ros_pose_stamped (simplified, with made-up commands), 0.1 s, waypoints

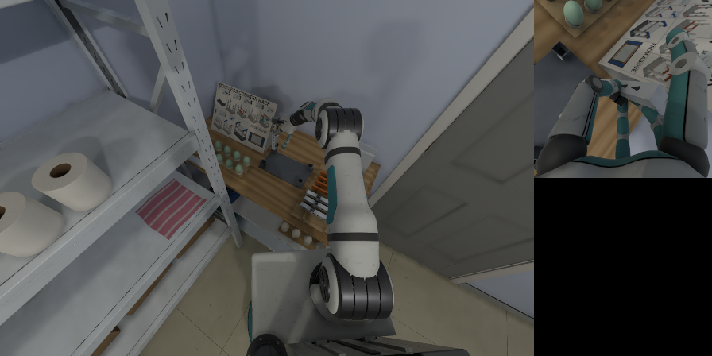R 843 80 191, 39 50 -77, 77 -64 -2, 16, tips 0 -17 146, 89 -29 145, 10 13 146, -10 13 146, -89 -29 145. Base. Camera 16 182 952, 57 -4 -82, -6 -100 0
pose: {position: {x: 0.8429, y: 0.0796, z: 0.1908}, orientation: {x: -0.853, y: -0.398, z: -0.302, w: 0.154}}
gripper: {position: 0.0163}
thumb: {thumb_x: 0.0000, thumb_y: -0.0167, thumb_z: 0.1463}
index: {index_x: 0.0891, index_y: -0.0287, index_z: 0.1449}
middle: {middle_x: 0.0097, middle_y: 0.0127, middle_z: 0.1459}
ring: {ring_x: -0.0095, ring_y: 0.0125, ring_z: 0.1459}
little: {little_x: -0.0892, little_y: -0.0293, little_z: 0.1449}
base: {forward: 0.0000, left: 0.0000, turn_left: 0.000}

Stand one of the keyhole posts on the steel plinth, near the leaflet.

pose: {position: {x: 0.8423, y: 0.0797, z: 0.1909}, orientation: {x: -0.851, y: -0.399, z: -0.306, w: 0.152}}
gripper: {position: 0.0020}
thumb: {thumb_x: 0.0000, thumb_y: -0.0127, thumb_z: 0.1438}
middle: {middle_x: 0.0097, middle_y: 0.0097, middle_z: 0.1444}
ring: {ring_x: -0.0095, ring_y: 0.0091, ring_z: 0.1449}
little: {little_x: -0.0888, little_y: -0.0292, little_z: 0.1451}
base: {forward: -0.0005, left: -0.0007, turn_left: 0.000}
